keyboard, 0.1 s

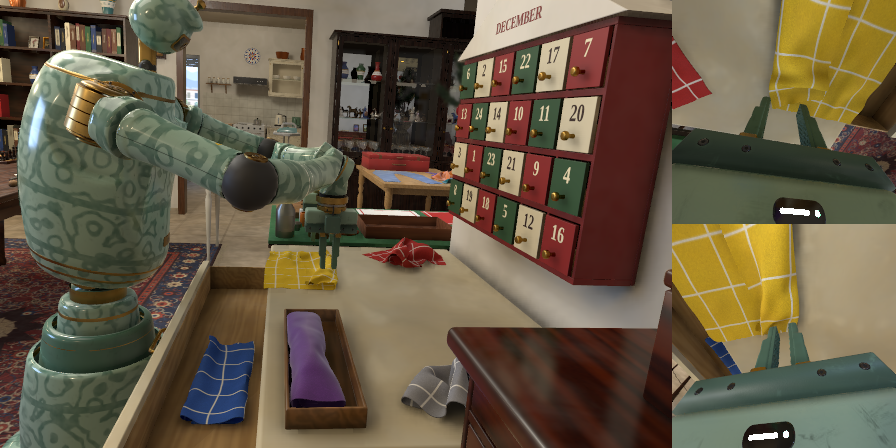R 1 315 1029, 0 100 -1, 99 0 12, 14. L -19 315 1267, 0 100 -1, -99 0 -10, 38. Base. Camera 1118, 1 21 98, 100 -6 0

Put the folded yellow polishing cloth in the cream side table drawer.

R> d2 f7 z23 L> d2 f8 w1
